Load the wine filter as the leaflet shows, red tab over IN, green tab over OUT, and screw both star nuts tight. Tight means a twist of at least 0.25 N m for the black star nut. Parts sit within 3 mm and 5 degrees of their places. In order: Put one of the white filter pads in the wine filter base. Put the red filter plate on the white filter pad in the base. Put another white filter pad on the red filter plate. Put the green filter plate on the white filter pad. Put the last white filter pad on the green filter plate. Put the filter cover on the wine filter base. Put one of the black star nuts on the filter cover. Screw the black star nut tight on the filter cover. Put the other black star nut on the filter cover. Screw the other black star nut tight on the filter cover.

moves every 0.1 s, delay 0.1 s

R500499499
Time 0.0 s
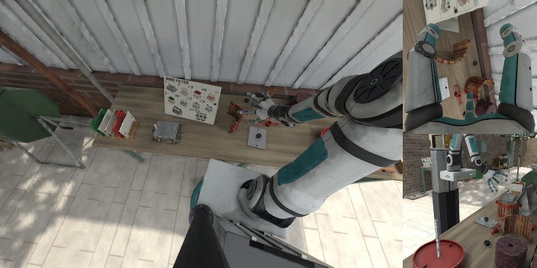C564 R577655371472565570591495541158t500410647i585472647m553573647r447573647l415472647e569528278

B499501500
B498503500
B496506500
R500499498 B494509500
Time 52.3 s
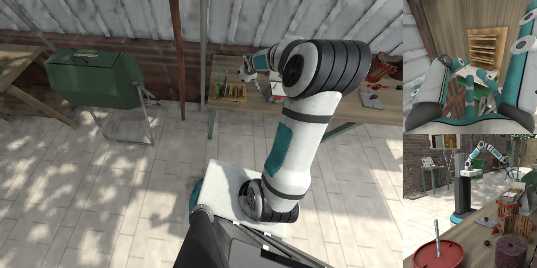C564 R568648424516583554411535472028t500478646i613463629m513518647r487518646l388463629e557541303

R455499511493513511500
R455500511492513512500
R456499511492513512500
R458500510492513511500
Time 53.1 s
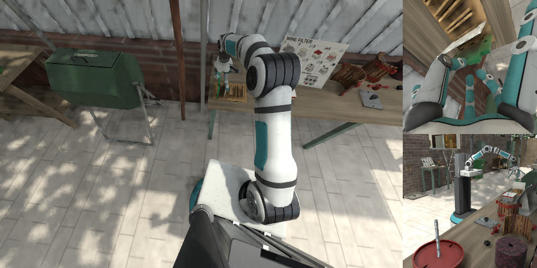C564 R534652432504596529400503507028t500478646i613463629m513518647r487518646l388463629e545556317

R498507500497503503500
R501500499
R501499498
hold
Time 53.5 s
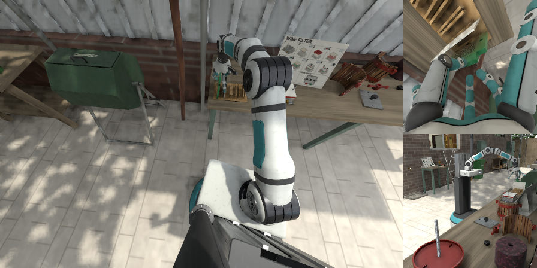C564 R532655432502597525401500511028t500478646i613463629m513518647r487518646l388463629e545561321

hold
hold
R502499498
hold
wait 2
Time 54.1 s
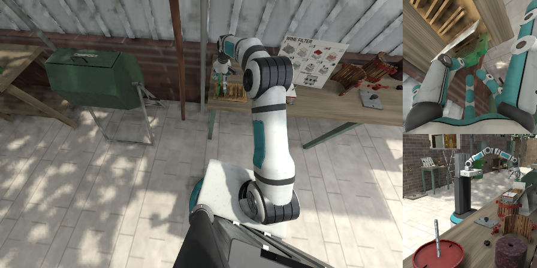C564 R533655432502597525401500511028t500478646i613463629m513518647r487518646l388463629e545561321

R501508500
R502517501501500499500t500502500m499499500r501499500
R502520501t500505500m497496500r502497500
R501516499
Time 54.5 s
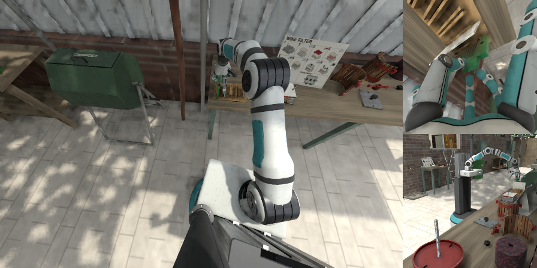C564 R533661433503597525401501511025t500480647i613463629m512517647r488517646l388463629e545563322

R501509498t500505500m497496500r503496500
Rt500505500m497496500r503496500
Rt500505500m497496500
R500498499t500505500m497495500r503496500
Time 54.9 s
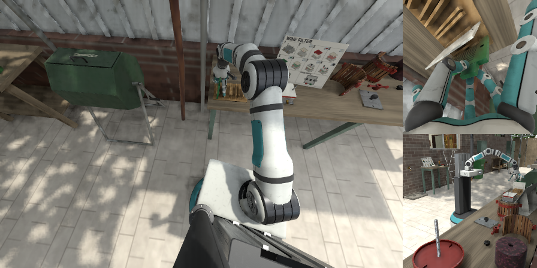C564 R533664433503597525401501511015t500485647i613463629m509513647r490513647l388463629e544564323

Rt500501500m498497500r503496500
Rt500501499m499498499r500499500
Rt500514491i498501502m492489492r506491493l502501502
Rt500526482i495502504m486481484r512483485l506502505
R501497499t500533473i493502506m483475477r517477478
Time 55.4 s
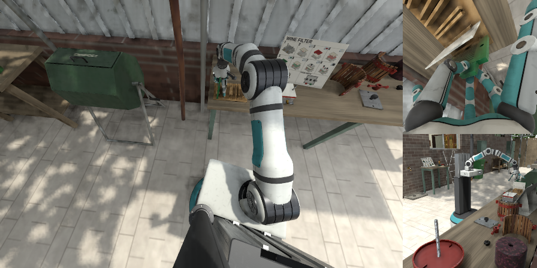C564 R533664433503597525401501511011t500487647i613463629m507511647r492511647l388463629e544564323

R501486499t500531475i494502505r515477480l506502505
R501473499i494502505l506502505
R500459498i494502505m485475479l506502505
R500449498i494502504l506502504
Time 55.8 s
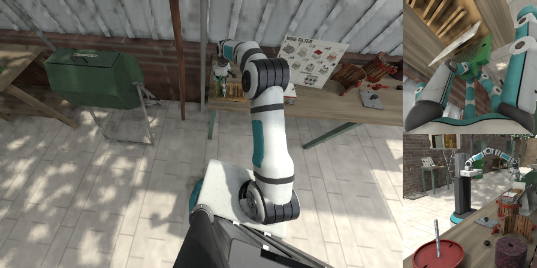C564 R533659433503597525401501511007t500489645i606466635m506510646r493510645l395466635e545562322

R500444499i494502504l506502504
R502444499i495502503l506502504
R505447498502499499500i494502504m486475479l507502504
R511451496506497498500i494502503l506502504
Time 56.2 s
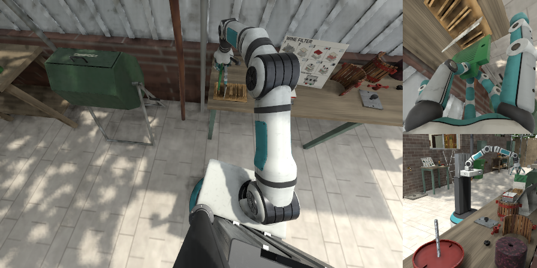C564 R533634433503597526401501510007t500489645i598468641m506510646r493510645l403468641e546554316

R523467494509494495500
R535485491511491491500i497501501r514477480l504501502
R541496491511489489500i496501502l501501500
R541497491511489489500
